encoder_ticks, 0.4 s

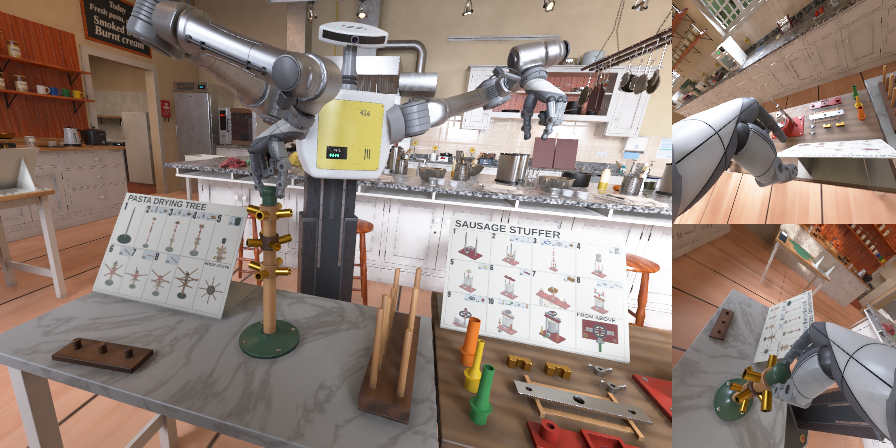R joints 99 65 -101 105 -70 103 8, 477 -274 353, 5 5 -100, -70 -71 -7, 14, tips 15 29 134, 17 70 135, 7 48 68, -11 46 61. L joints 92 122 -74 122 -79 65 -156, 427 422 503, 0 0 -100, -100 0 0, 24, tips 14 -23 134, 17 -78 135, 7 -47 80, -11 -43 71. Torso joints 793. Base. Camera 1129 -313 471, -93 26 -27, 26 97 6
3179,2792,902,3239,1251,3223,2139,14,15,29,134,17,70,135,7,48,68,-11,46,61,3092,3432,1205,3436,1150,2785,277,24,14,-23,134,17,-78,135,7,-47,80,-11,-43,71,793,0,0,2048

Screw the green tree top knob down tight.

3136,2853,880,3162,1475,3107,2548,0,19,58,124,21,43,124,7,48,68,-11,45,61,3092,3434,1205,3438,1150,2784,276,24,14,-23,134,16,-79,135,7,-47,81,-11,-43,71,793,0,0,2048
